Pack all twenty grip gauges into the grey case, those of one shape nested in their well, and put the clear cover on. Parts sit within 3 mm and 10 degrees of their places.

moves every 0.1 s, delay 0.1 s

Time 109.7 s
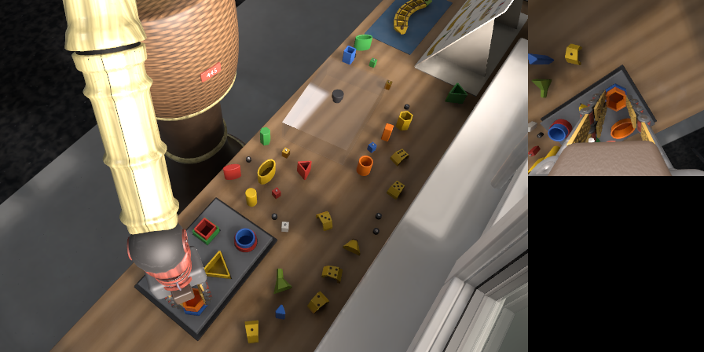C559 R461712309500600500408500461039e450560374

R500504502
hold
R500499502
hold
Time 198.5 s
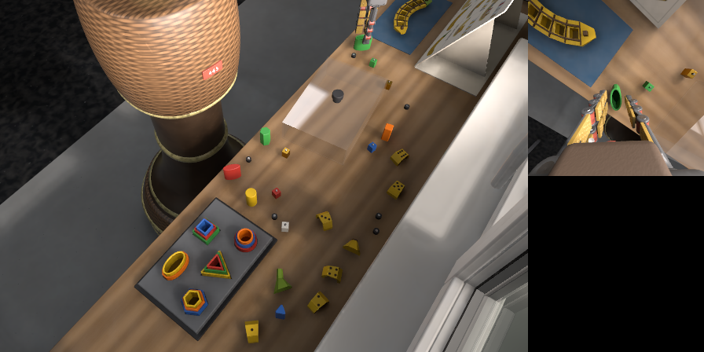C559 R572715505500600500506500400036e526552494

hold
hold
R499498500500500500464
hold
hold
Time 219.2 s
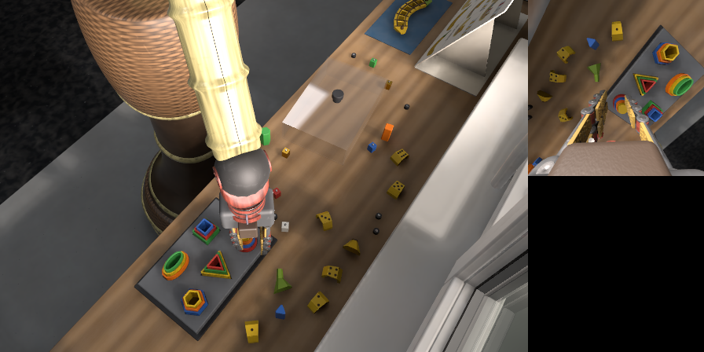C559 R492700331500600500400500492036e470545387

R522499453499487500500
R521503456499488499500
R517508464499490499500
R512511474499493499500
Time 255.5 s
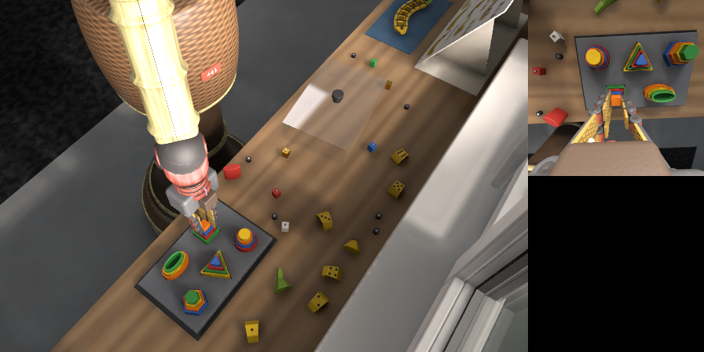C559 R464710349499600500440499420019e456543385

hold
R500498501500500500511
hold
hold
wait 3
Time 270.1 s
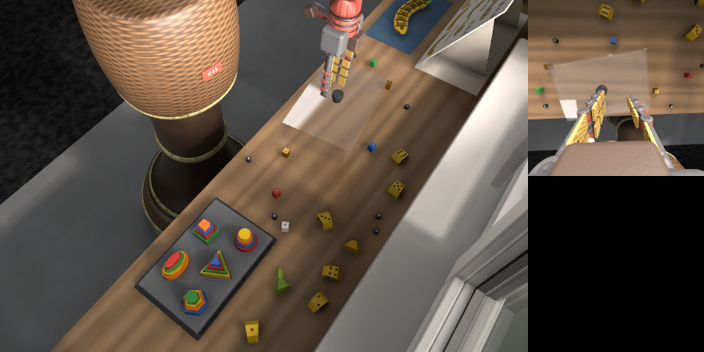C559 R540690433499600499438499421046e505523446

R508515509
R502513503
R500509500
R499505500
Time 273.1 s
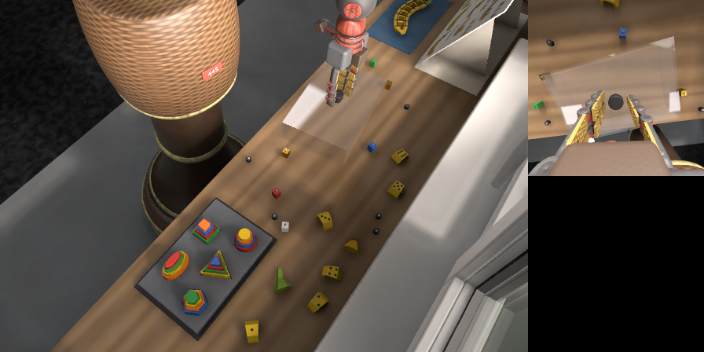C559 R545706438500600500432500426046e515537447

R499498500
R499498500500500500460
R499499500500500500465
hold
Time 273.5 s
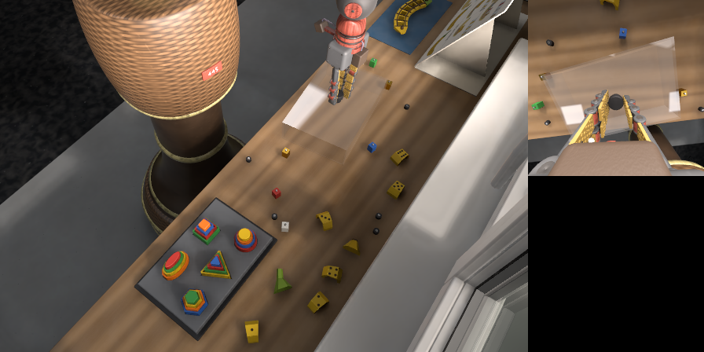C559 R545706438500600500432500426029e515537447

hold
hold
hold
R499493500
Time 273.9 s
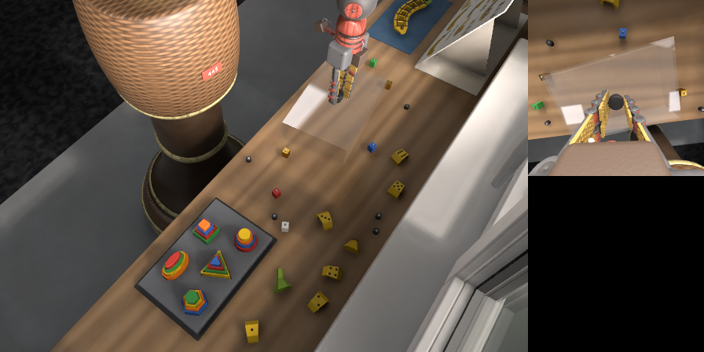C559 R545706438500600500432500427028e515537447

R499484500
R498474499
R495468497
R489468488
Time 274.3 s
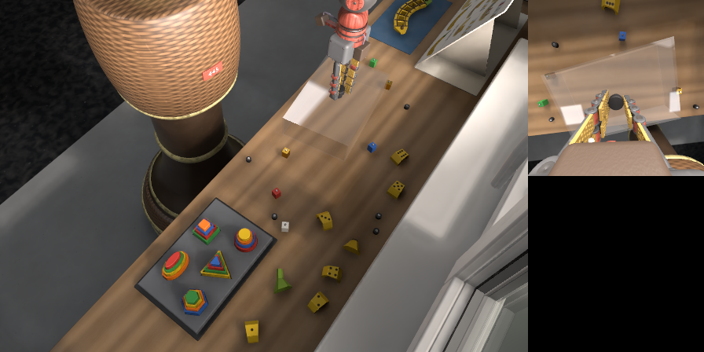C559 R545700438500600500432500426028e513533448

R481472477500501500500
R474478466500502500500
R468482460500502500500
R465485456
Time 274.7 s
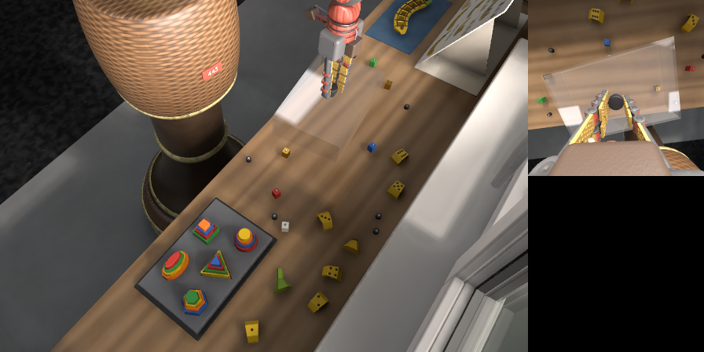C559 R537690427500600500431500427028e503523443

R464486456500502501500
R464488456
R465489455499502500500
R464490455499502500500
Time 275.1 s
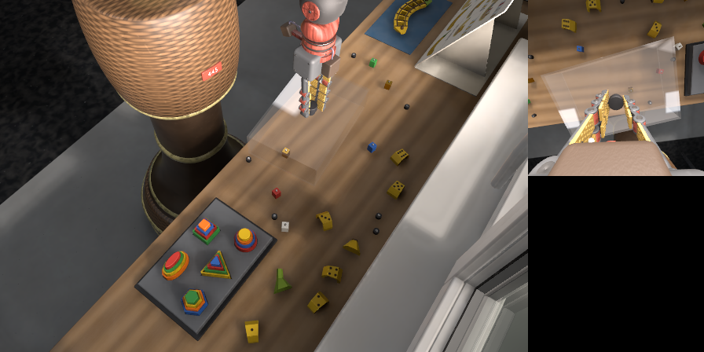C559 R523685409500600501430501429028e492519432

R464491455
R464491455499502501500
R464493455
R465493454
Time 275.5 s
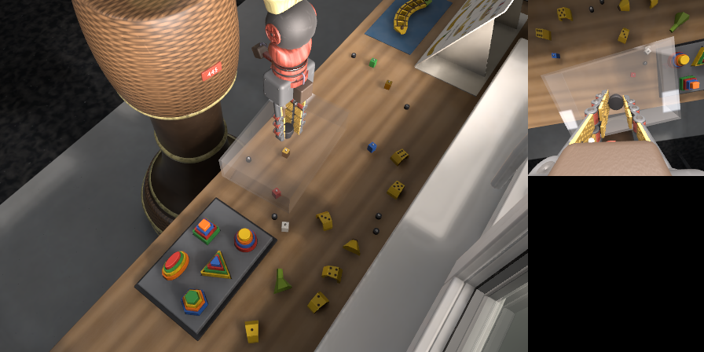C559 R509682390500600501428501430028e482517422

R465494454499502500500
R464495454
R463496454499502501500
R464497454
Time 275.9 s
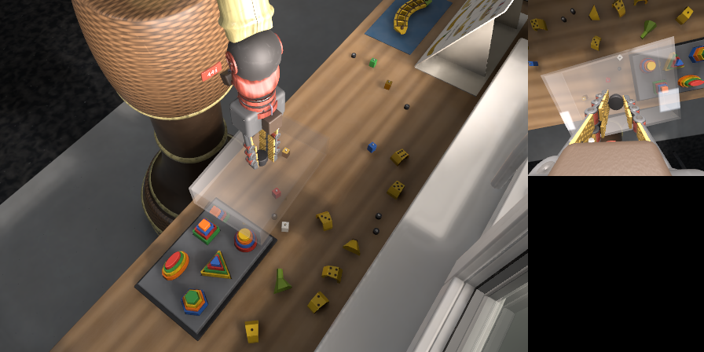C559 R494681371501600501427501432028e471518413

R465498453499502501500
R465499455
R465500454499502500500
R465502455
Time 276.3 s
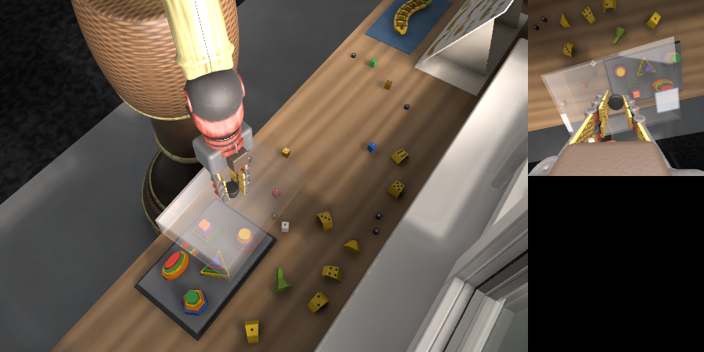C559 R480681353500600501426501433028e462521403

R466505457499502500500
R471509463
R479513472499501501500
R488517484
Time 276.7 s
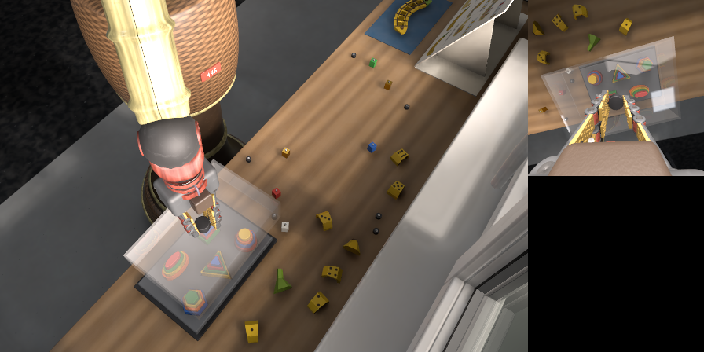C559 R467685335501600501424501435028e454528393

R495520494
R499520500
R501516502
R501511502
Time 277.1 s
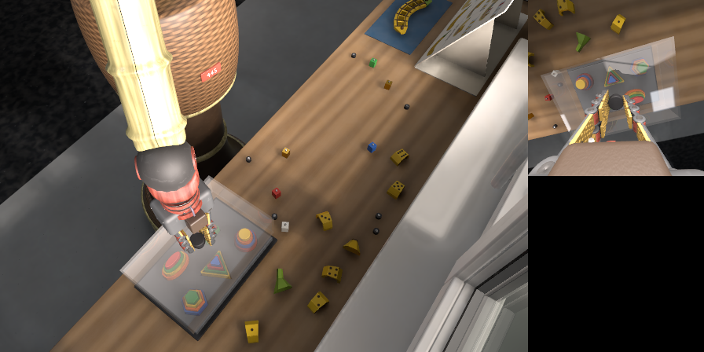C559 R465694332500600500424500435028e453535388

R500506501
R500501501
R500498501
hold
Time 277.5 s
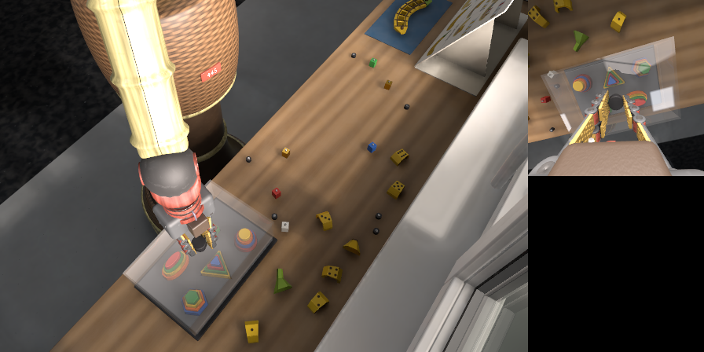C559 R465697332500600500424500435028e453538386

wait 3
R501497502
R502497503
hold
hold
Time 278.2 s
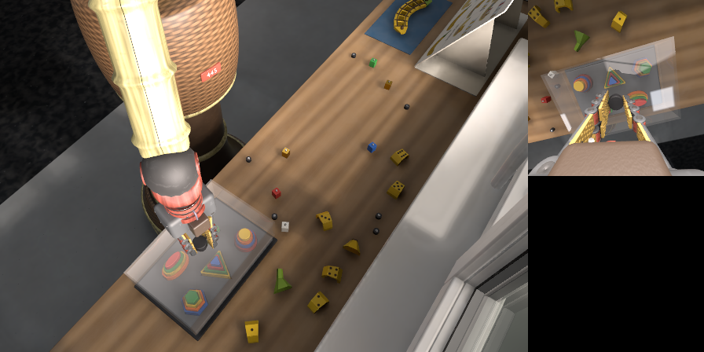C559 R465697333500600500424500435028e454538386

hold
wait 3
R500499501
R500501500499500501500
R500503501
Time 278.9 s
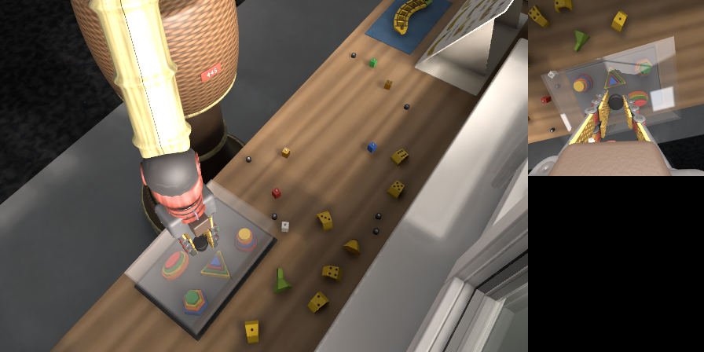C559 R465698333500600500424500435028e454538386

R500503501
R500504502
R500505501
R500505501
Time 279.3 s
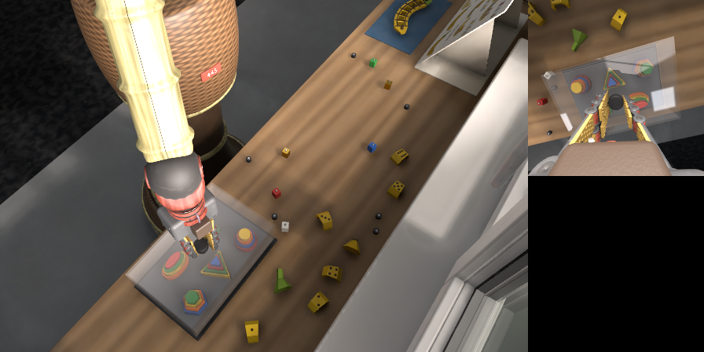C559 R466701333499600500424499435028e454540385

R500504501
R500502502
R500501502
hold
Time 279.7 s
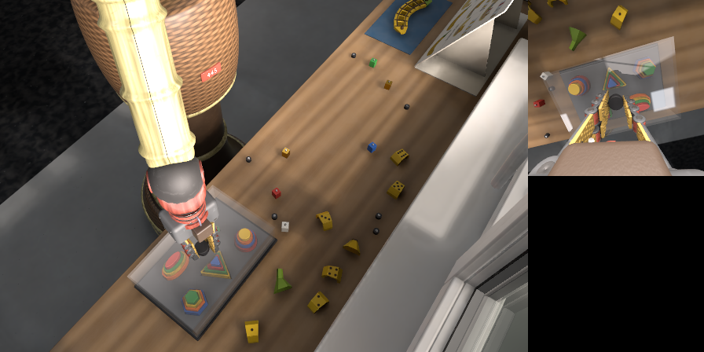C559 R466704333499600500424499435028e455543384

Re501502493
hold
R500497501
hold
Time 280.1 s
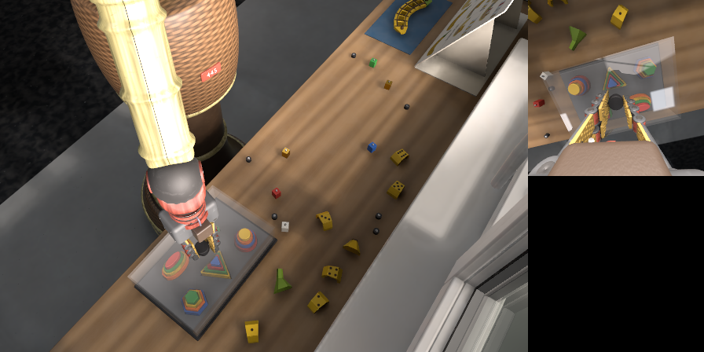C559 R466704333499600500424499435028e455543383

hold
hold
hold
R500498501500500500516
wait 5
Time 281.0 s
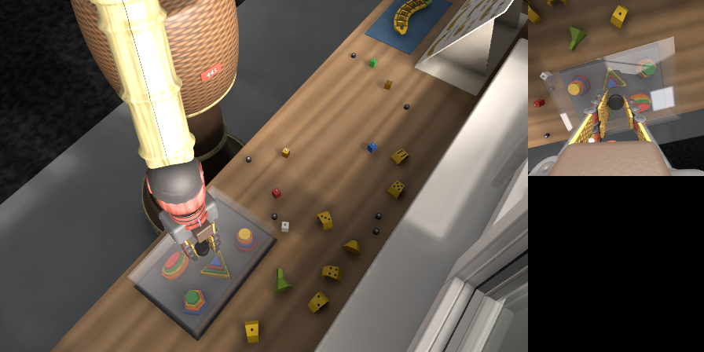C559 R466704332499600500424499435033e455543383

hold
hold
R500494502
R500486502
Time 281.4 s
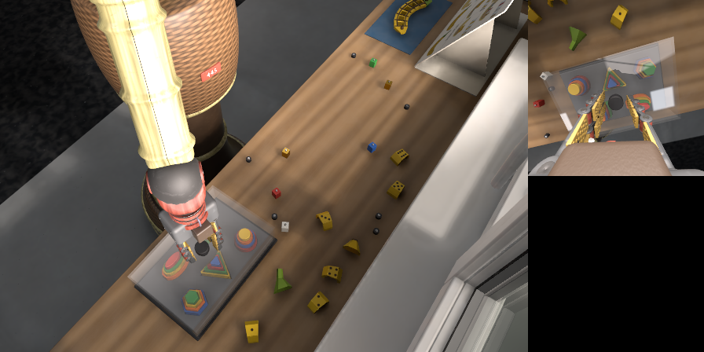C559 R466704333499600500424499435044e455543383

R500475501500500499540
R500465501500500499540
R499457503500501500540
R499452506500500500540
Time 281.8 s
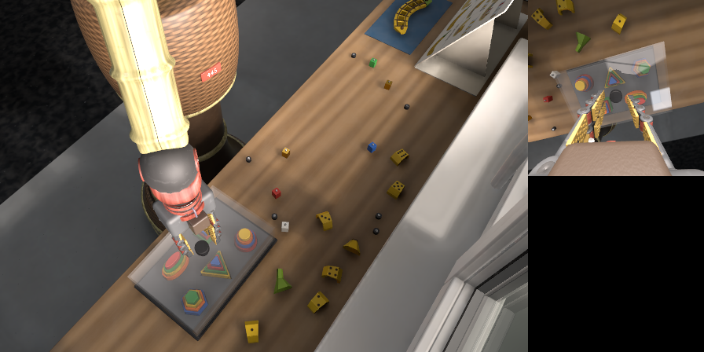C559 R465693333500600500424500435047e454536386

R498450512500500500540
R497452518501500500540
R496461523501500500540
R495473527501500500540
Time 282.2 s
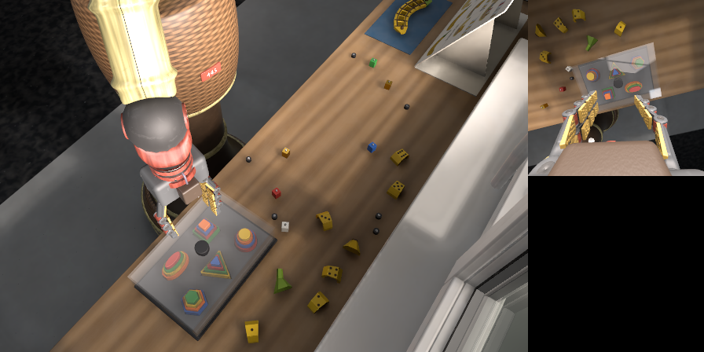C559 R464674338500600499424500435080e451522397

R495485526501500500540
R496493519501500500539
R498497511
R499499506
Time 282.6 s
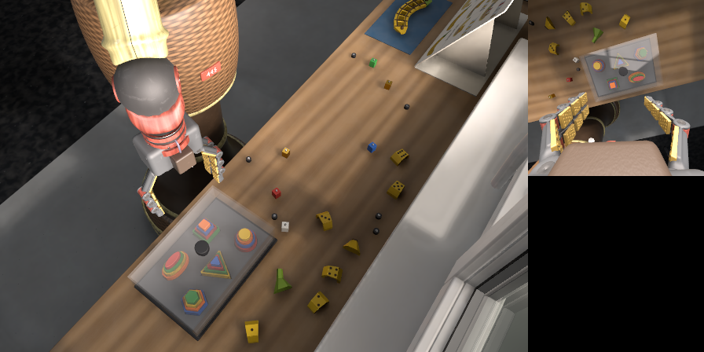C559 R463669347501600500424500435115e449514405

hold
hold
hold
hold
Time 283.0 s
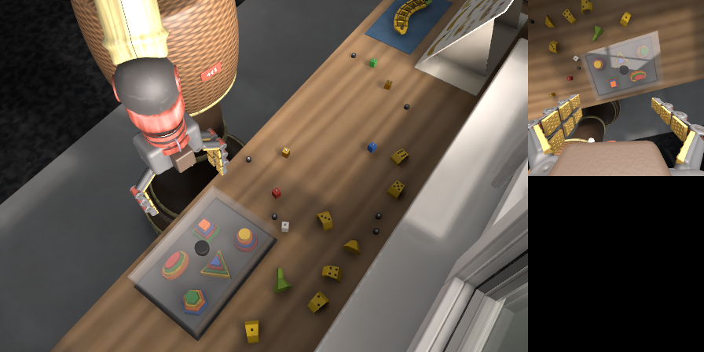C559 R462669347500600500424501435132e449514406

hold
hold
hold
hold
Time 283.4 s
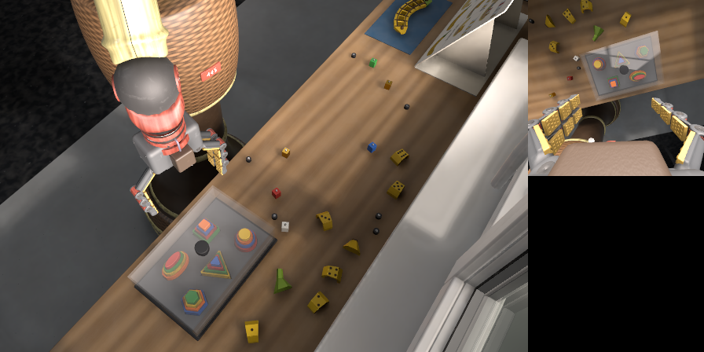C559 R462669347500600500424501435132e449514406

hold
hold
hold
hold
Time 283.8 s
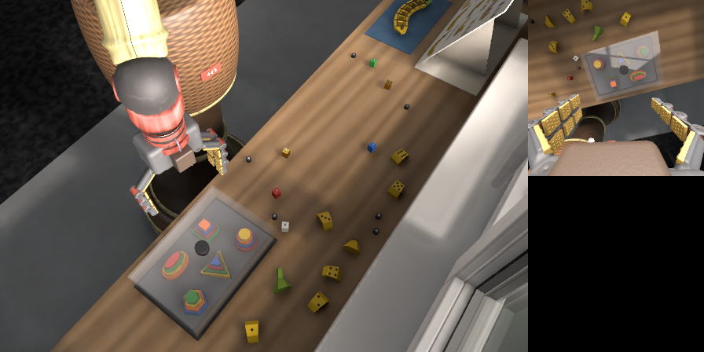C559 R462669347500600500424501435132e449514406

done
